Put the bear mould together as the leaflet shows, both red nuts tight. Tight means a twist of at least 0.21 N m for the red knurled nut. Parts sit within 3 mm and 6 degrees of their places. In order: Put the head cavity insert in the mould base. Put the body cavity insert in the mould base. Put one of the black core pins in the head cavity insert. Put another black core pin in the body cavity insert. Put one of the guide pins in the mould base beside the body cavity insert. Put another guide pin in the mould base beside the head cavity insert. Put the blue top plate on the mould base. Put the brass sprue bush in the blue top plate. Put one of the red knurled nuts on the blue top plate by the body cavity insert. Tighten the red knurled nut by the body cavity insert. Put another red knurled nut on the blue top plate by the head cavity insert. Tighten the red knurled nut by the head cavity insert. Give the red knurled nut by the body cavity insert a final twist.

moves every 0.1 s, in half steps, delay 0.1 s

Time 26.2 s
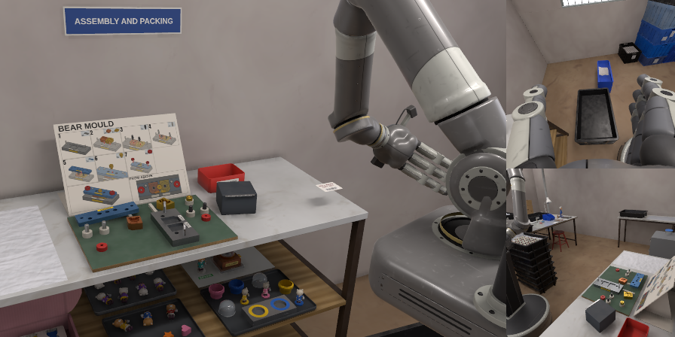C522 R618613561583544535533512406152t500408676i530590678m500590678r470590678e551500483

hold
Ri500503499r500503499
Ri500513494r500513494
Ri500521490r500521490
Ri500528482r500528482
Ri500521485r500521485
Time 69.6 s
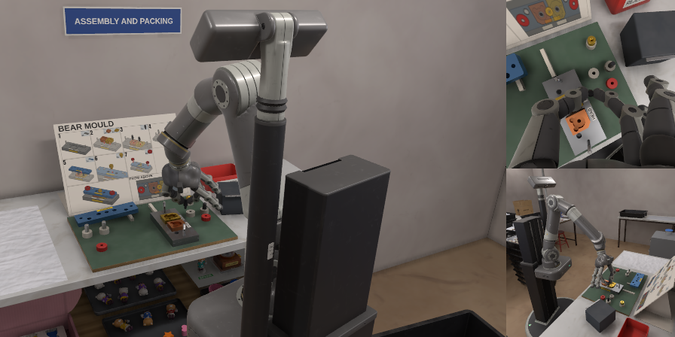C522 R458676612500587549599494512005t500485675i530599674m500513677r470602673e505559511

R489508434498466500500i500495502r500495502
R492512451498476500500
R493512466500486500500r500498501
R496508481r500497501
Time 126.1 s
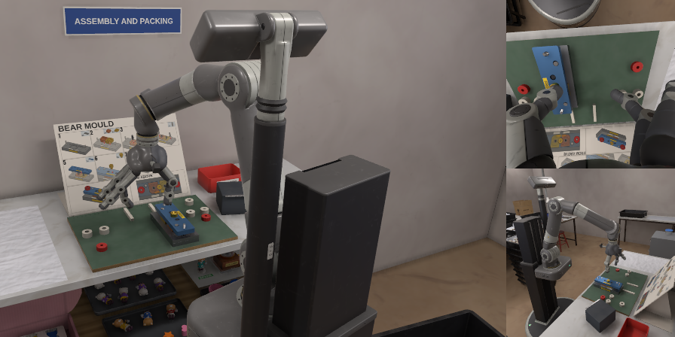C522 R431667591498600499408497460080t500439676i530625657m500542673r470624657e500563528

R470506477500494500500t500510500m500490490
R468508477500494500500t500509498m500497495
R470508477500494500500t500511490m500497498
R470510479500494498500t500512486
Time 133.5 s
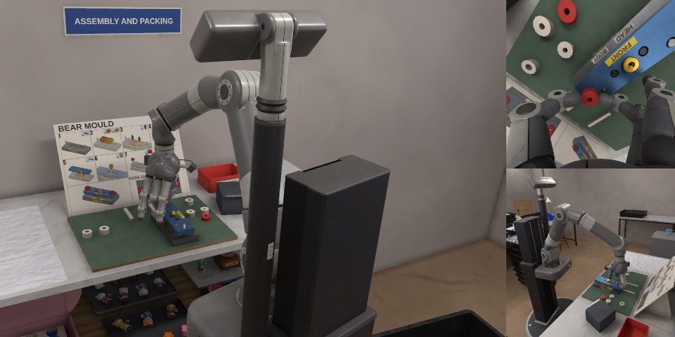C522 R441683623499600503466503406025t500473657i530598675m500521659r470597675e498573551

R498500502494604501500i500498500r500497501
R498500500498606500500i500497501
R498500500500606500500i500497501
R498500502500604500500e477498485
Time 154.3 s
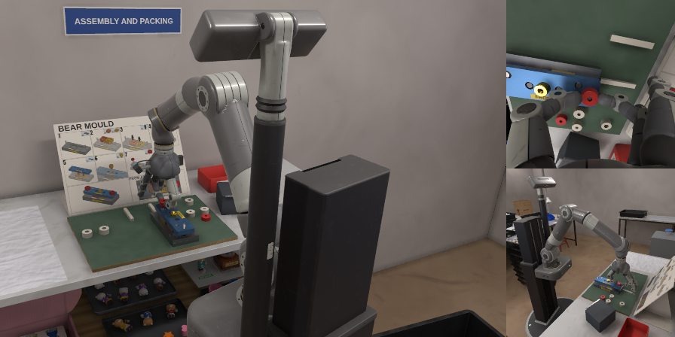C522 R441684624500600500458500591025t500474658i530603673m500522660r470598675e485574545

R500500500500604500500i500496502
R500500500500604500500
R500500500500606500500
R500498498500606500500i500497501r500500501
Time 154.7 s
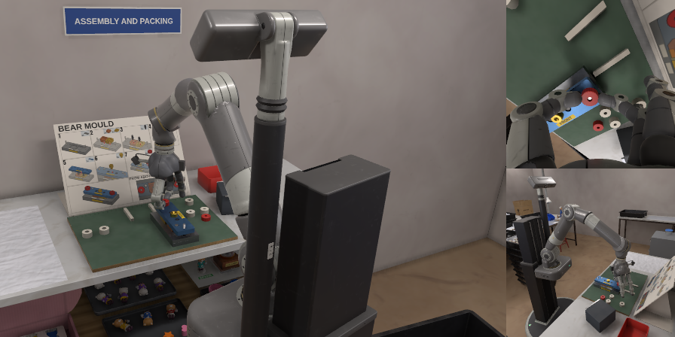C522 R442684624500600500537500593024t500474658i530599675m500522660r470595676e481575542

R500500498500606500500
R500500498500604498500
R500498498500592498500t500503498m500494497r500499500
R498500500500560500500t500501500i500501500m500499500r500500499
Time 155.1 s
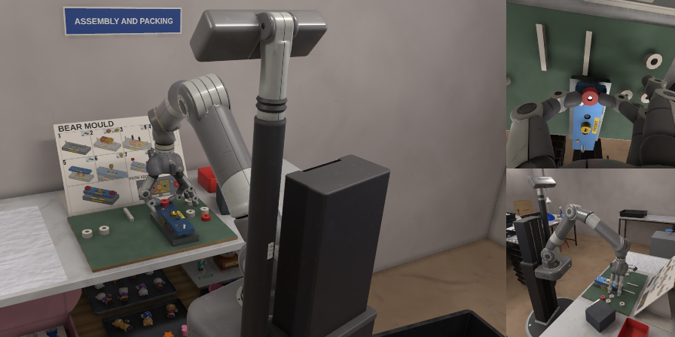C522 R442684623500600500591500541025t500474658i530597675m500522660r470595677e476576539

R500500500500512500500t500499500m500501500
R500500500500452500500t500497500m500502500
R500500502500410500500t500496500m500503500
R500498502502394500500t500495500m500503500
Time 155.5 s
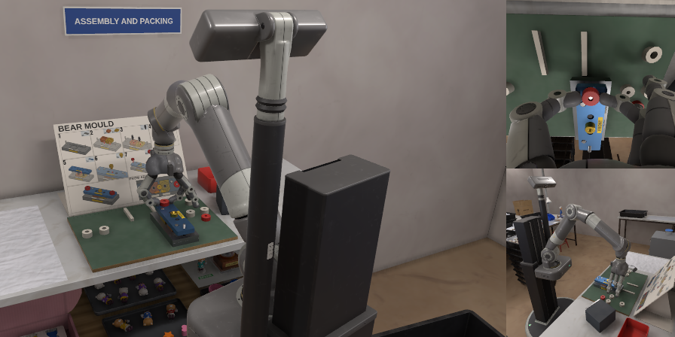C522 R442684623500600500578500563029t500472658i530598675m500525661r470595676e477576540

R500498500500392500500t500497500
R500500500500394500500t500499500i500511494m500503499r500511494
R500500502500396500500i500516490r500520489
R500500500500396500500i500520487
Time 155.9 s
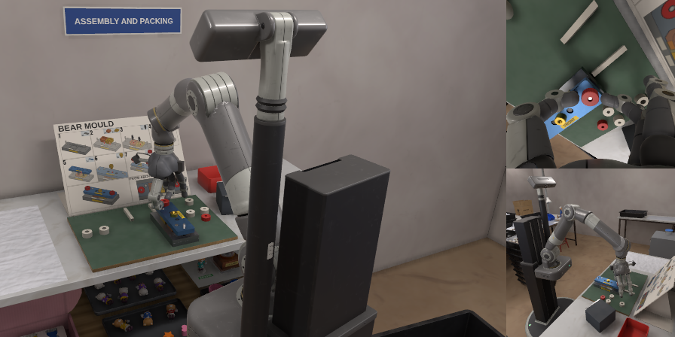C522 R441684624500600500507500600035t500469658i530606671m500528660r470604671e483574543

R500500500500394500500i500516488r500518488
R500500500500394500500i500511491r500512491
R498500500500396500500i500507494r500509493
R498500498500396500500r500505496
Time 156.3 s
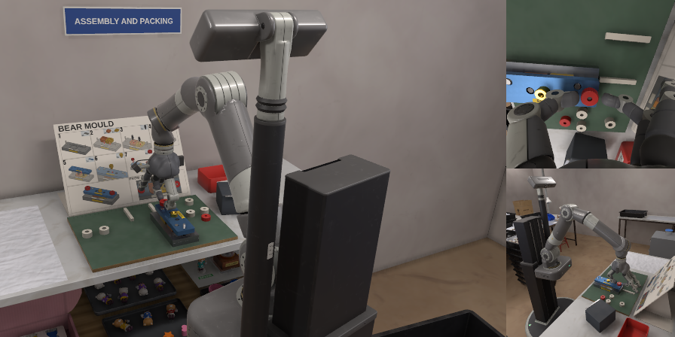C522 R441684623500600500432500574036t500470658i530622659m500528660r470622659e487574546

R500500498500396500500
R500500500500396500500
R500500500500394500500
R500500500500394500500
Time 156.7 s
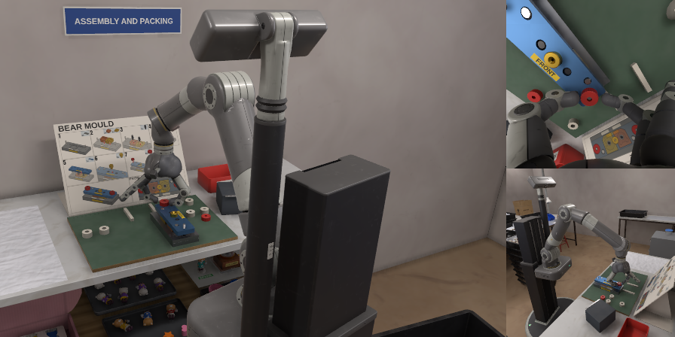C522 R441684623500600500400500501036t500470658i530625657m500528660r470625657e492574549

R500500498500396500500
R500500498500396500500
R500500498500396498500
R502500500500398498500
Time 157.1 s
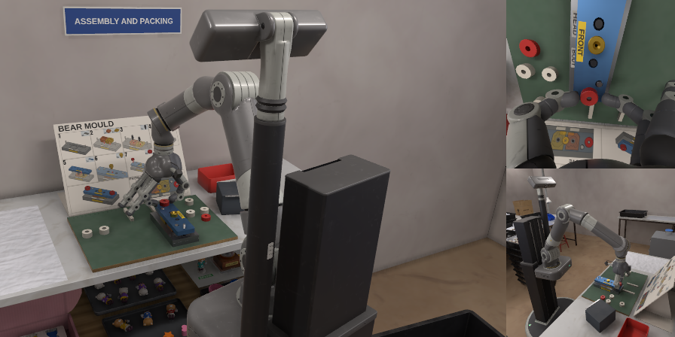C522 R441684623500600500430500429036t500470658i530625657m500528660r470625657e496574551

R502500500500410500500t500505500m500495500
R502500500500440500500
R500500500500470500500
R498500500498488500500t500500501m500495500
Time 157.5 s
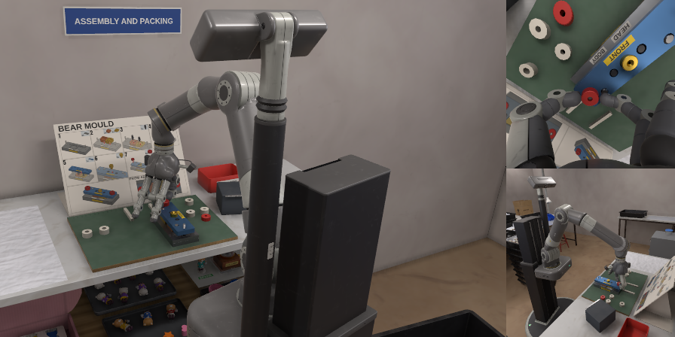C522 R441684623500600501472500404028t500473658i530625657m500524660r470625657e498574553

Rt500498500m500495500
Rt500499500m500499500
Rt500502498i500499501m500497498r500499501
R500500500500514500500t500505498i500495505m500494497r500495505
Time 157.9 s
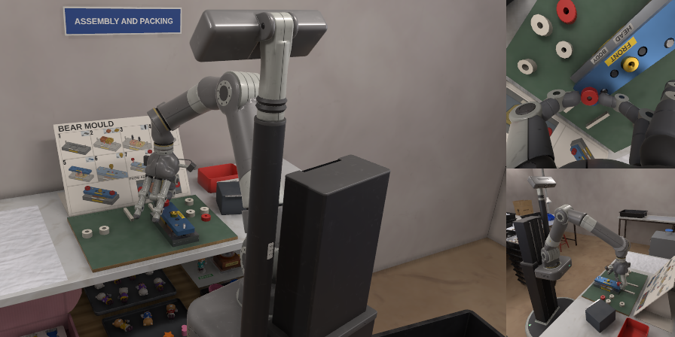C522 R441684623500600500473500404028t500472658i530625657m500523660r470624657e498574553

R500500500500552500500t500506497i500492507m500492496r500491508
R500500500502586500500i500492507r500491507
R500500502500602500500t500507498i500492506m500491497r500492506
R500498500500606500500i500491506r500492506
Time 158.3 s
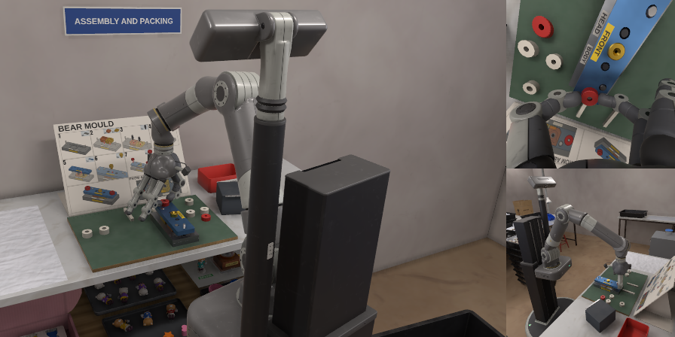C522 R441684623500600500426500433025t500473657i530616664m500521659r470615665e495574551

R500500500500604500500i500493505r500492505
R500500500500604500500i500492505m500491496r500492505
R500500500500606500500i500492505r500494504
R500500500500606500500r500493504
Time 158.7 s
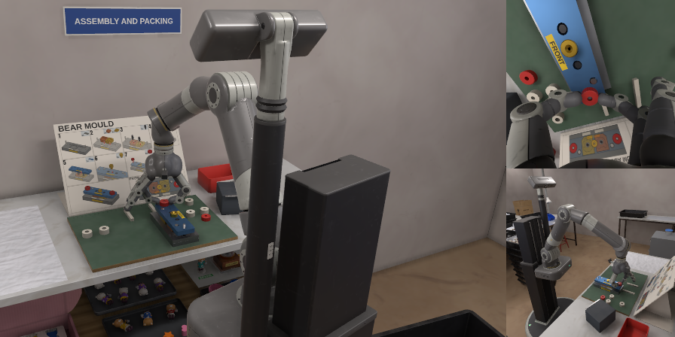C522 R441684623500600500400500508024t500474658i530606671m500521660r470606671e491574549

R500500500500606500500i500494503
R500500500500606500500r500497502e475502484
R500500500500606500500i500496502r500497501
R500500500500604500500i500496502
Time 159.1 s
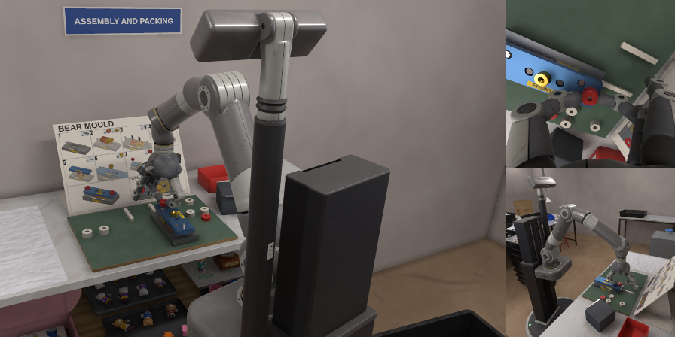C522 R441684624500600500438500578024t500474658i530600674m500521660r470601674e487574546

R500500500500604500500
R500500500500604500500i500497501r500497501
R500500500500606500500i500498501r500496502
R500500498500606500500
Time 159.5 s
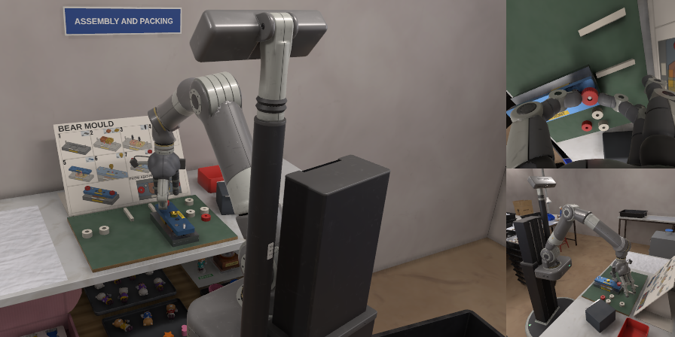C522 R442684624500600500513500599024t500474658i530597676m500521660r470597675e482575543

R500500498500606500500i500498501r500497501
R500498500500604500500
R500498500500604498500
R500500498500598498500
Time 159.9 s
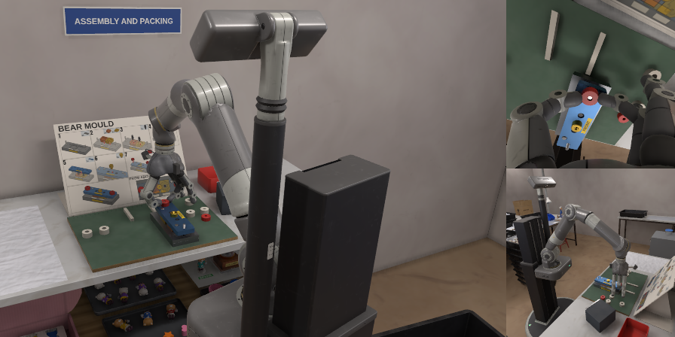C522 R442684623500600499581500559024t500474658i530595676m500522660r470594676e477576540

R498500500502566500500
R500498500502534500500
R500498500500514500500
hold
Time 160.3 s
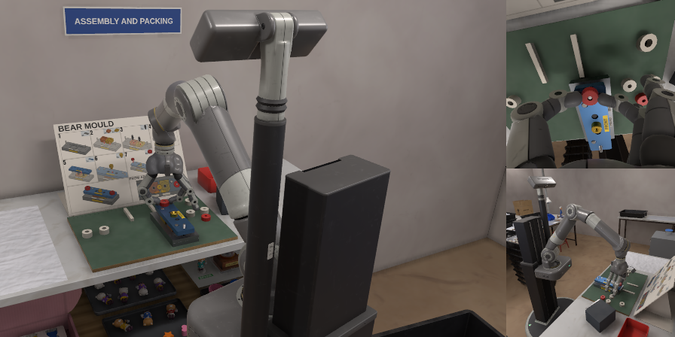C522 R442684623500600500596500528024t500474658i530595676m500522660r470594676e475576539

hold
Rt500504498m500493497
Rt500501499m500498499
Rt500499500m500501500
R500498500t500498500m500502500
Rt500496500m500503500
Rt500495501i500502499m500505500r500502499
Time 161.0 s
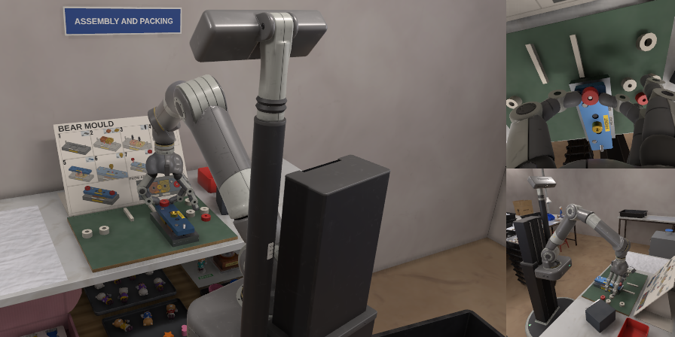C522 R442684623500600500596500528029t500472658i530595676m500524660r470594676e475576539

Rt500494500i500515491m500507500r500515492
Rt500496500i500517491m500505500r500520489
Ri500517490
Ri500515489r500515490
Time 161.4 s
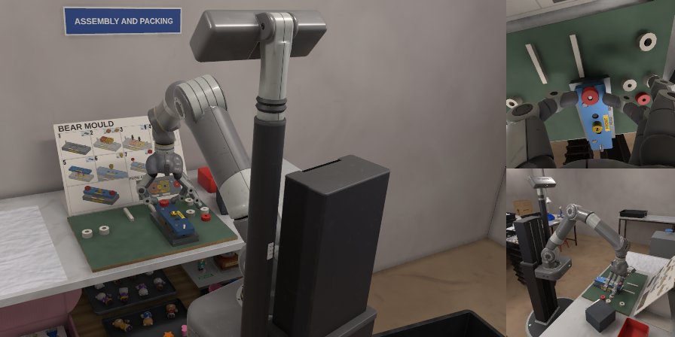C522 R442684623500600500596500528039t500468658i530611668m500530660r470611667e475576539

R500498500i500512490r500512491
R500492500i500510492r500510492
R500486500
R500482500i500503498
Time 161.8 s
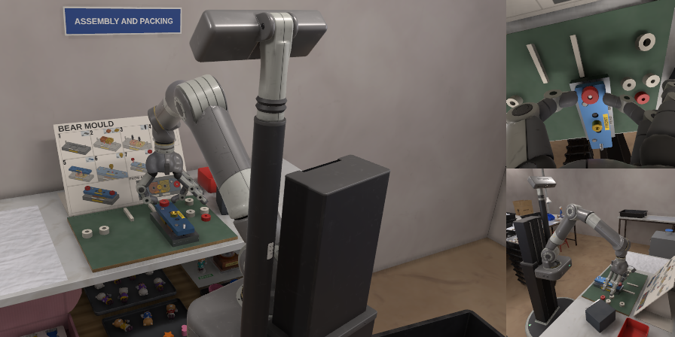C522 R442682623500600500596500528040t500467658i530624658m500530660r470623658e476576538

R500476500i500501499
R502464500
R504452499
R510436500502502500500i500503497
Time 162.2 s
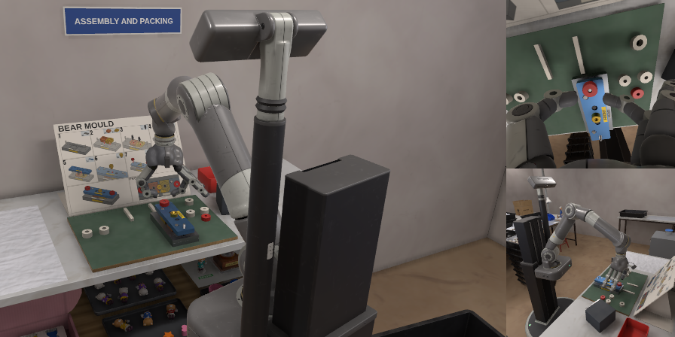C522 R442674623500600500596500528040t500467658i530621660m500530660r470624657e478574536

R520422500506504501500
R537410500512510501500
R557416502518516502500
R581452503526520501500
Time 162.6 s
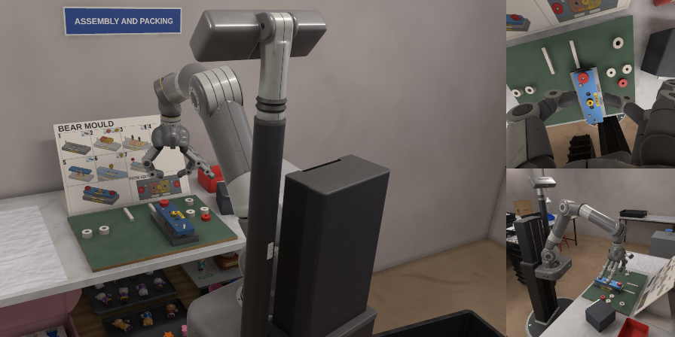C522 R450656624499600510598499521040t500467658i530622659m500530660r470624657e488566528

R595500504531522500500
R587550502527520500500
R569586502521518498500
R547602502515512497500
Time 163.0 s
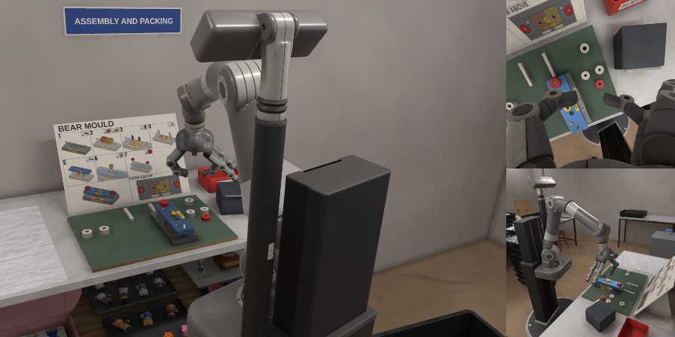C522 R469664625501596529600497505040t500467658i530622659m500530660r470624657e500561520

R533600501511508498500
R524588501507506497500
R516572501504502499500
R508554500
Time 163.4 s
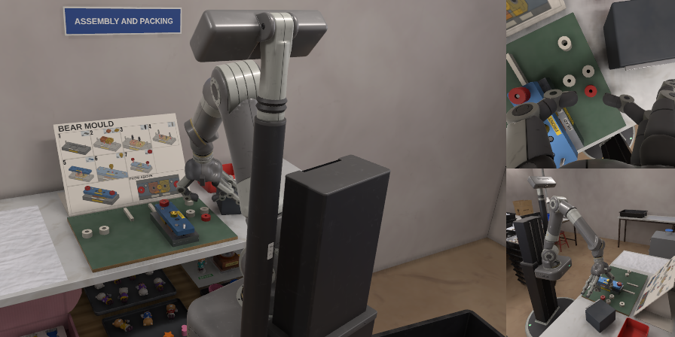C522 R474683625503594534600496501040t500467658i530622659m500530660r470624657e495563523

R506538499
R502520500
hold
hold
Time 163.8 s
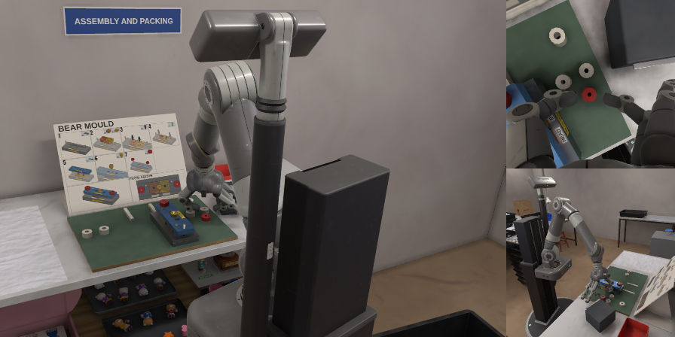C522 R475689625503594534600496501040t500467658i530622659m500530660r470624657e492564525

hold
R500514498
R500528498500500498500
R500532500
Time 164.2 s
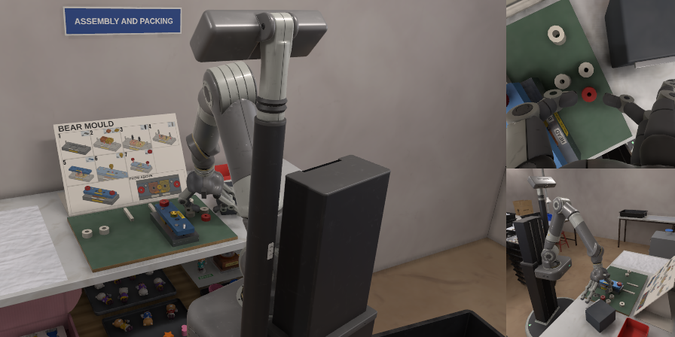C522 R475693625504594534600495501040t500467658i530622659m500530660r470624657e491565526

R500528500t500505500i500502498m500496500
R500516500t500506500m500495500
R500508498m500495500
Rt500504500m500495500
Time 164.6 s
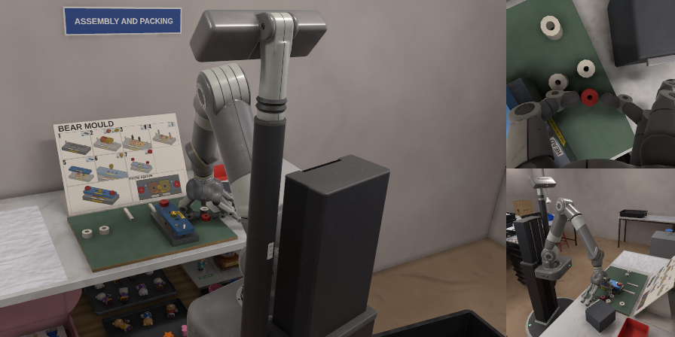C522 R475696625504594534600495501032t500471658i530622660m500526660r470624657e488566528

Rm500495500
Rt500502500m500495500
Rt500499500m500498500
Rt500500499m500498498r500499501
Rt500502498i500499501m500495497r500495505
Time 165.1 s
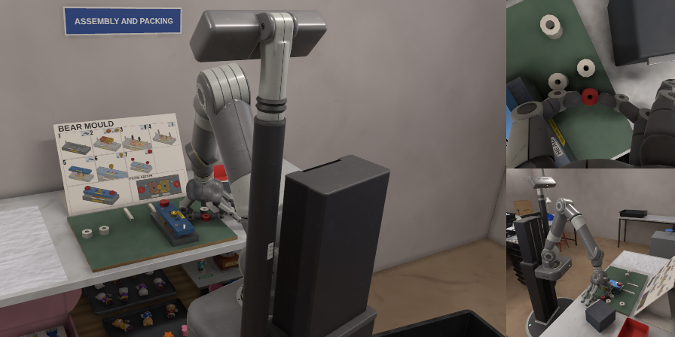C522 R475696625504594534600495501027t500473658i530621660m500523661r470624657e488566528

Rt500503498i500494505m500494497r500493506
Rt500505499i500492507m500493498r500492506
R500498500t500505499i500491507r500490507
R500488500i500492505r500493505
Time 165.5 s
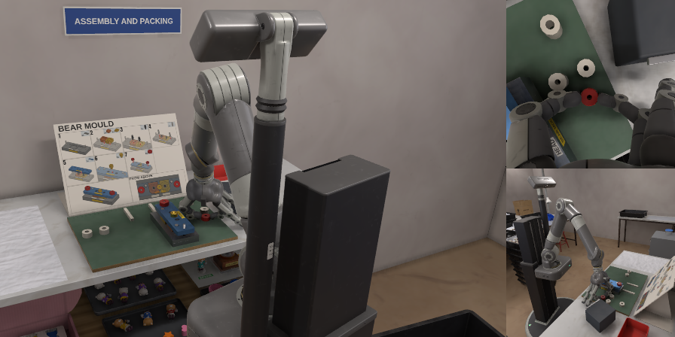C522 R475696625504594534600495501025t500473657i530616665m500521659r470614666e488566528

R500476500t500505498i500495504m500493497
R499464496500498500500t500505498m500492497r500501499
R494456489500496500500i500494503
R489448475500488500500i500496503r500502498
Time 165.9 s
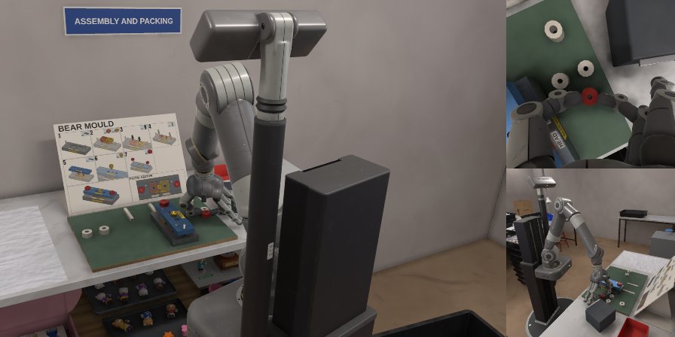C522 R475690624504594535600495502024t500474658i530609669m500521660r470605672e493564524

R482444457500478500500
R477448434498468500500i500496502
R471458414498462500500i500501499
R467474407500458500500
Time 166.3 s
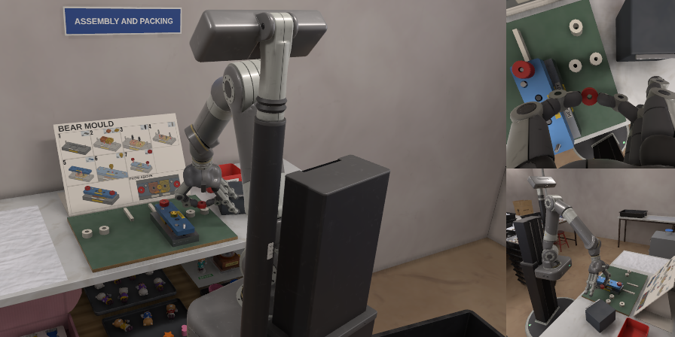C522 R470678613497594534598495521024t500474658i530603674m500521660r470602674e512559513

R466488409500460500500
R472500422498466500500
R475508435498474500500
R481514453498482500500
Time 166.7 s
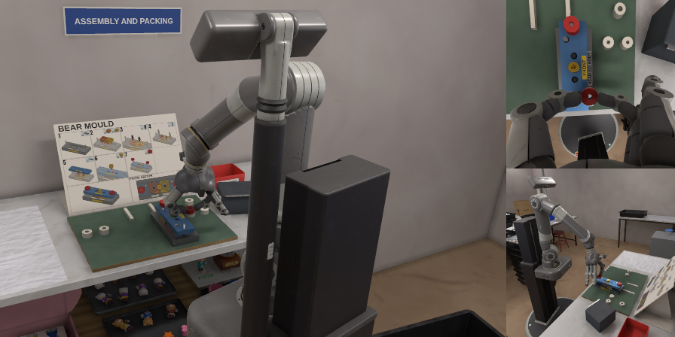C522 R464676594488594533588495547024t500474658i530602674m500521660r470602674e527558508

R488512471498490500500
R495508485
hold
hold
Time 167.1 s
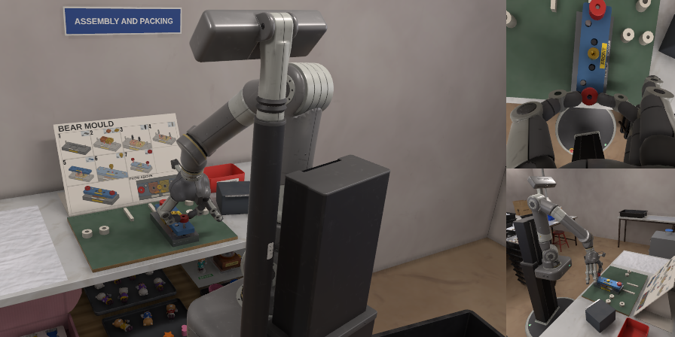C522 R461678589486594532585495553024t500474658i530602674m500521660r470602674e528558508

hold
R502506500500500502500
R504512499500498502500
R504512499
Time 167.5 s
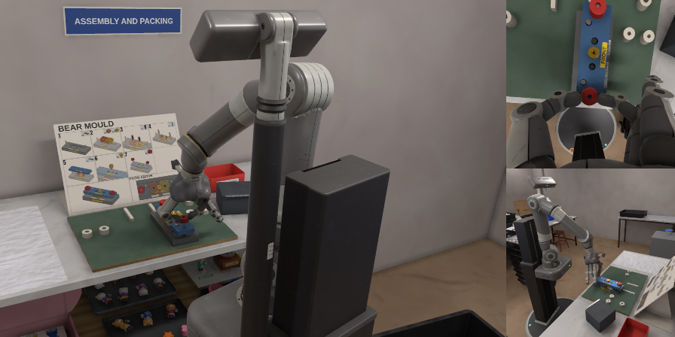C522 R462679589485594531585496553024t500474658i530602674m500521660r470602674e528558508

R502510500
R500508500
R500508500
R500510500
